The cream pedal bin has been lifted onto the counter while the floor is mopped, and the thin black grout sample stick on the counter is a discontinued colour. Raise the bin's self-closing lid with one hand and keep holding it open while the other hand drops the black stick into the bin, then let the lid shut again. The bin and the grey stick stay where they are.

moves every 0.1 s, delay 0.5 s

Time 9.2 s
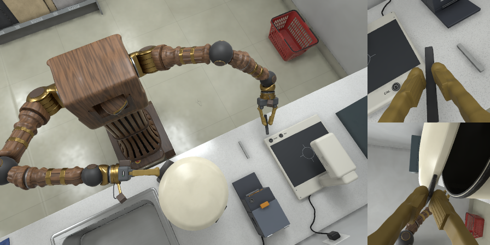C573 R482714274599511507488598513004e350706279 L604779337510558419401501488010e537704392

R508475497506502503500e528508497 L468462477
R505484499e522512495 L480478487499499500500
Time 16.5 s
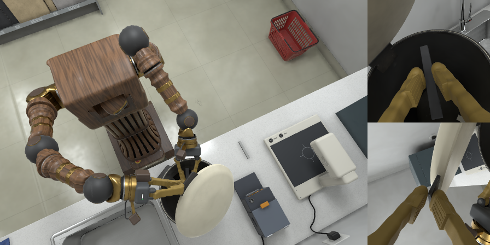C573 R502676259595531503472581552005e388692294 L506720264501548412400500499010e462663374

hold
hold
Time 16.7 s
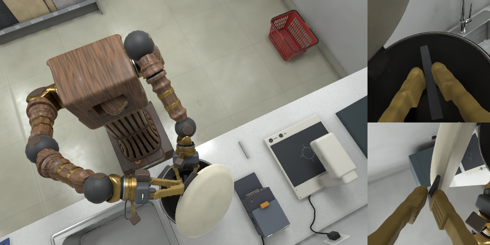C573 R502676259595531503472581552005e388692295 L506723259501548412400500499010e466664371

L499499504
L499499505
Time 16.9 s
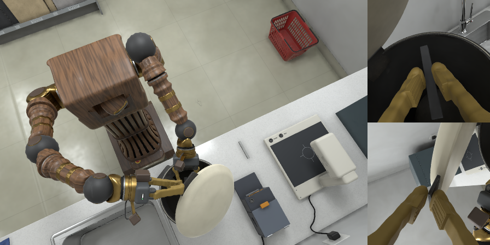C573 R502676259595531503472581552005e388692295 L506724258501547412400500499010e467664370

hold
hold
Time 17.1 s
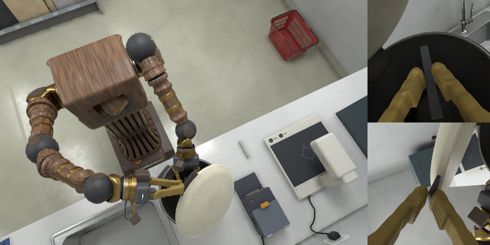C573 R502676259595531503472581552005e388692295 L506724258501547412400500499010e467664370

hold
L498500503500500500534
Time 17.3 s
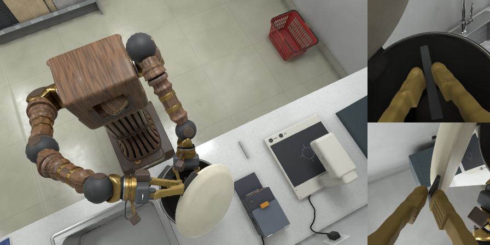C573 R502676259595531503472581552005e388692295 L506724258501547412400500499010e467664370

hold
hold
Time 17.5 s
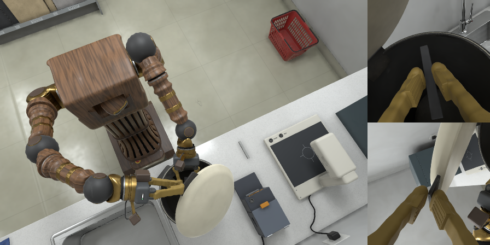C573 R502676259595531503472581552005e388692295 L506724258501547412400500499010e467664370

L499499503
L499498504
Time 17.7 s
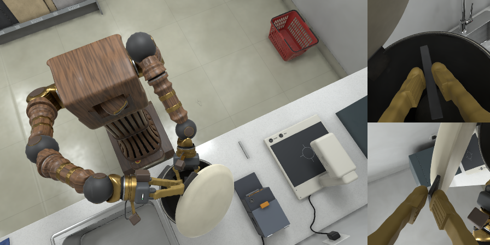C573 R502676259595531503472581552005e388692295 L506724258501547412400500499010e467664370

L499494510500501500500
L500488518500503500500
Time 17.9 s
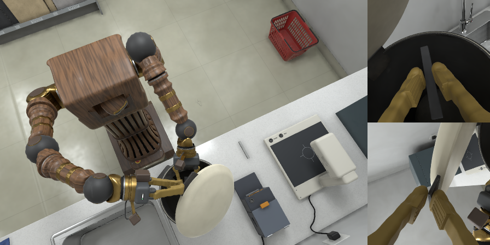C573 R502676259595531503472581552005e388692295 L506724259501547412400500499016e467664370

L501483531501505500500
L503480543502506500500
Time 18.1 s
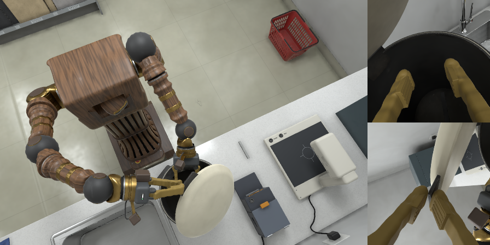C573 R502676259595531503472581552005e388692295 L506724259501547412400500499045e467664370

R492504509498500498500e505515491 L504482554503508500500e507493518
R486511513496498497500 L504486560504509499500e496496511
